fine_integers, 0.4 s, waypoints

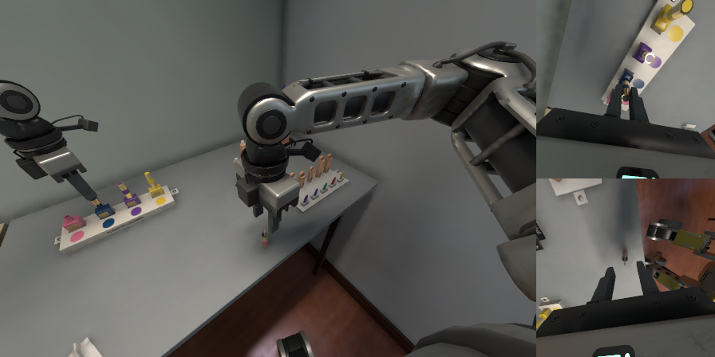R 333 -78 111, 0 1 -100, -92 -39 0, 38. L 527 306 102, 0 0 -100, -77 -64 0, 13. Base. Head -16 41. Camera 121 -23 402, 73 -21 -65, -27 -96 0
33278,-7827,11058,-26174,17292,50,3838,52743,30615,10170,-28432,13348,-37,1321,0,0,0,-2782,7095

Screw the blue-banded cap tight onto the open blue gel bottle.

33275,-7827,11057,-26176,17291,51,3838,52665,30632,9978,-28428,13357,-51,9,-4,-1,0,-2765,7095
